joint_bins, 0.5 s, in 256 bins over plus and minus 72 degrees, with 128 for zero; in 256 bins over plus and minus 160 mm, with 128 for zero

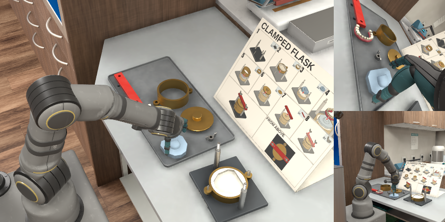R joints 59 11 57 130 43 20 -79, 440 54 39, 0 0 -100, 80 60 0, 81, tips 13 -9 103, 18 89 104, 4 89 105. Torso joints 530. Base. Camera 27 -698 1038, 32 62 -72, 89 -46 0

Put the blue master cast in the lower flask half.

127 133 127 129 127 123 126 255 128 128 128 128 127 128 128 128 128 128 128 128 128
